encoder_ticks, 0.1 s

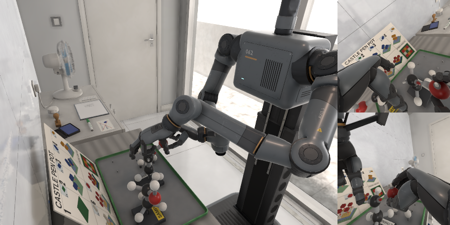R joints 9 17 -61 96 -66 -99 144, 496 -85 970, 85 -9 -51, 18 -87 46, 30, tips 17 25 123, 26 70 124, 6 72 124, -14 43 56. L joints 41 29 -53 104 24 -71 52, 584 -28 993, 1 -10 -99, -94 32 -4, 96, tips 17 13 122, 29 -103 125, 6 -107 125, -13 -40 67. Torso joints 742. Base. Camera 839 536 1481, -44 -76 -47, -87 49 2
2149,2242,1350,3142,1303,920,3681,30,17,25,123,26,70,124,6,72,124,-14,43,56,2516,2377,1448,3237,2326,1237,2634,96,17,13,122,29,-103,125,6,-107,125,-13,-40,67,742,0,0,2048

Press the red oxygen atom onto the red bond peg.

2136,2184,1362,3094,1262,902,3729,15,19,47,117,25,60,122,6,59,120,-13,43,56,2520,2353,1482,3213,2364,1184,2689,96,17,13,122,29,-106,123,6,-107,125,-13,-40,67,742,0,0,2048
